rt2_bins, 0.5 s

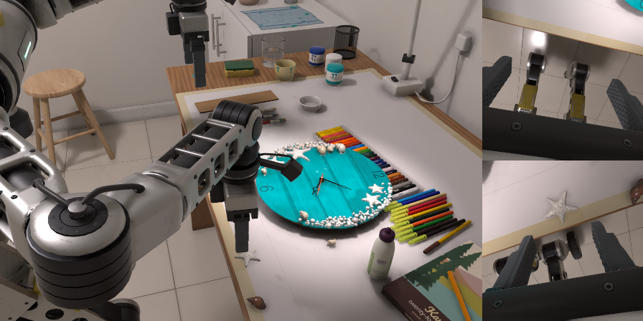R 411 -265 70, 0 0 -100, -13 -99 0, 64. L 402 38 238, 0 0 -100, 0 -100 0, 110. Camera 281 -778 589, 21 79 -58, 96 -26 -1

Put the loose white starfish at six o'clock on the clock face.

0 122 130 88 128 128 124 198 128 128 128 128 128 128 0
